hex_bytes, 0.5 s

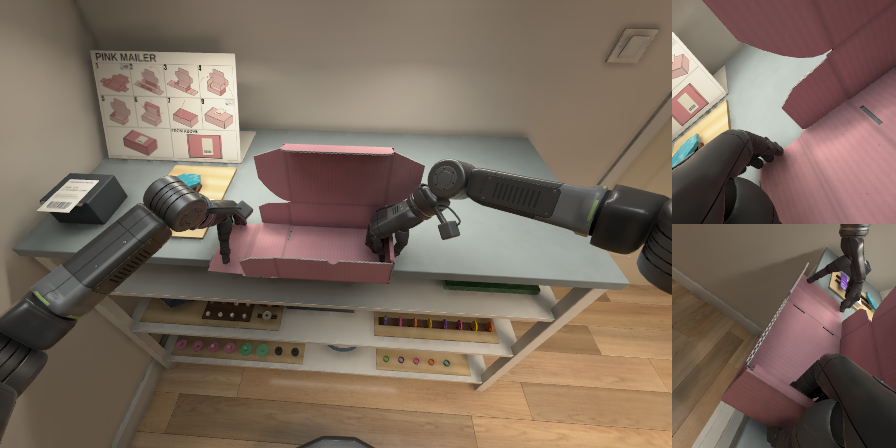R 108 530 410, 3 100 -4, -100 3 9, 5, tips 14 33 125, 22 52 126, 4 54 125, -13 54 121, -28 53 110. L -236 530 456, 1 100 -4, -6 -4 -100, 96, tips 15 12 123, 21 -106 124, 4 -108 124, -13 -107 121, -27 -102 104. Base. Head 2 45. Camera 1408, 0 73 69, 100 0 0

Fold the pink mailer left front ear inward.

8148027DA7F98257F8ECC7E272483880C8668207FE82380C7FA8268097F98258067FD83759D83481C7FF0B97FF7A28138008618188078238008008417FE80782F824800800800800800
